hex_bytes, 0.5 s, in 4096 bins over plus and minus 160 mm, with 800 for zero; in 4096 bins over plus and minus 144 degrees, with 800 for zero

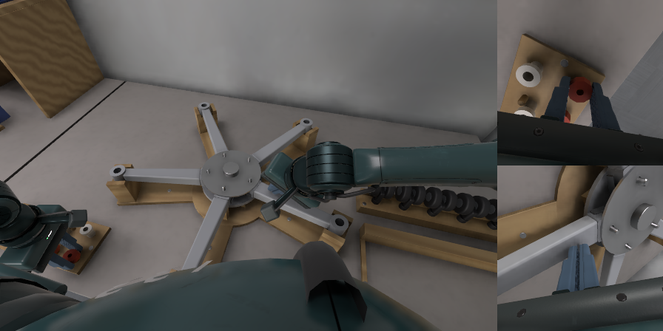R 59 426 305, -26 85 45, -80 -45 39, 2. L -378 500 179, 1 100 0, -1 0 -100, 27. Base. Head 15 49. Camera 529, 0 75 66, 100 0 0

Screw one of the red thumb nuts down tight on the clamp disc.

800800800800800800F0E8087E34BC800800800D8E800800800800800
